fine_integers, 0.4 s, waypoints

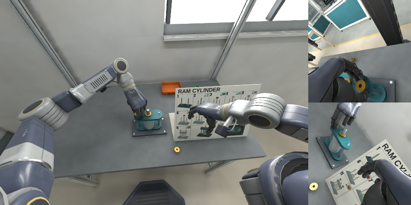R 348 -222 201, 0 0 -100, 86 50 0, 76, tips 14 1 124, 23 93 126, 6 93 126, -10 40 66, -22 39 59. L 458 50 151, 0 0 -100, 81 59 0, 21, tips 15 -30 124, 24 -65 125, 6 -66 125, -10 -40 62, -21 -39 56. Base. Head -5 50. Camera 111 -8 646, 64 -5 -77, -9 -100 0
34816,-22215,20128,-15651,-27184,20,7619,1445,138,12419,2342,9253,12575,645,9261,12559,-976,3980,6621,-2163,3939,5907,45752,5027,15056,14177,28025,25,2092,1548,-2971,12378,2368,-6519,12478,635,-6606,12460,-973,-4018,6211,-2075,-3945,5614,0,0,0,-857,8716

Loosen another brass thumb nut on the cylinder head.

34746,-22158,20164,-15654,-27188,19,7622,1454,148,12422,2339,9274,12572,641,9281,12560,-977,3984,6636,-2146,3938,5909,45613,5117,15130,1053,31360,75,595,1648,-4348,11986,2276,-5908,12325,623,-5941,12274,-969,-4062,5818,-2073,-3981,5318,-6,2,-1,-849,8713
